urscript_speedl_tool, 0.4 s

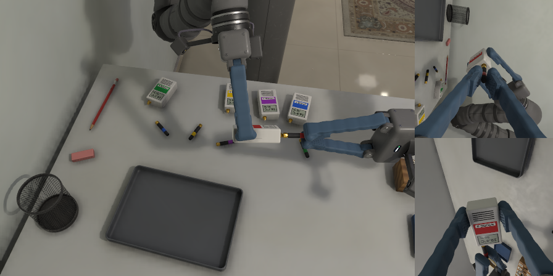R 57 494 364, 13 70 -70, 2 70 71, 44. L 168 491 344, -100 0 3, 0 -100 2, 7. Camera 680, -1 82 57, 100 1 0

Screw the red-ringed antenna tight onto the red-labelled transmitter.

speedl(in_tool([0.000, 0.000, 0.000, 0.00, 0.00, 0.00]), a=5) # right
rq_move(188) # right
speedl(in_tool([0.000, 0.000, 0.000, 0.00, 0.00, 0.49]), a=5) # left
rq_move(255) # left
